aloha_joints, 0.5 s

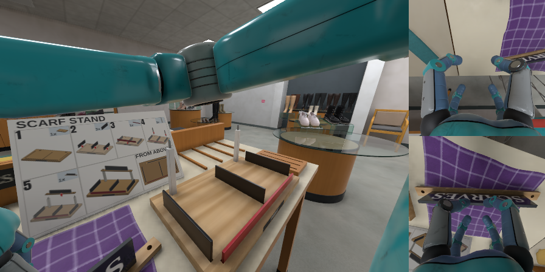R joints 81 13 -78 97 79 -87 38, 338 43 115, 1 -1 -100, 49 87 0, 36, tips 0 -25 123, 24 0 123, 0 24 123, -24 0 123. L joints 53 74 -39 121 -88 101 11, 382 327 231, 0 0 -100, 70 -71 0, 70, tips 0 42 123, 42 0 123, 0 -42 123, -42 0 123. Torso joints 479. Base. Head -42 16. Camera 146 -62 320, 72 -64 -27, -66 -75 0
[0.933, 1.291, -0.674, 2.108, -1.534, 1.769, 0.200, 0.56, 0.000, 0.042, 0.123, 0.042, 0.000, 0.123, 0.000, -0.042, 0.123, -0.042, 0.000, 0.123, 1.421, 0.234, -1.369, 1.686, 1.372, -1.513, 0.662, 0.28, 0.000, -0.025, 0.123, 0.024, 0.000, 0.123, 0.000, 0.024, 0.123, -0.024, 0.000, 0.123, 0.479, 0.000, 0.000, 0.000, -0.727, 0.273]

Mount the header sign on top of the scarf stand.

[0.933, 1.292, -0.674, 2.109, -1.534, 1.769, 0.201, 0.55, 0.000, 0.041, 0.123, 0.042, 0.000, 0.123, 0.000, -0.042, 0.123, -0.043, 0.000, 0.123, 1.360, 0.209, -1.436, 1.619, 1.317, -1.435, 0.660, 0.28, 0.000, -0.025, 0.123, 0.024, 0.000, 0.123, 0.000, 0.025, 0.123, -0.024, 0.000, 0.123, 0.479, 0.000, 0.000, 0.000, -0.728, 0.275]
